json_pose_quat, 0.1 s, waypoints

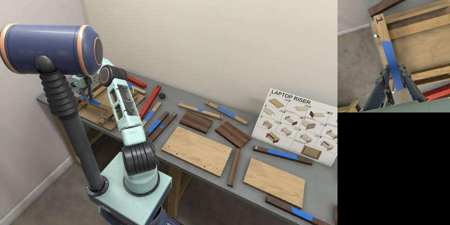R 339 592 133, 0 0 -100, 100 1 0, 25. Base. Camera -330 -310 991, 64 34 -68, 48 -88 2
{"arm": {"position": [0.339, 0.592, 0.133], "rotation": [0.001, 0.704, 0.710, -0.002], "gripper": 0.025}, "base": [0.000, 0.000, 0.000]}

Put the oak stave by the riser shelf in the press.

{"arm": {"position": [0.351, 0.590, 0.093], "rotation": [0.003, 0.708, 0.706, 0.002], "gripper": 0.016}, "base": [0.000, 0.000, 0.001]}
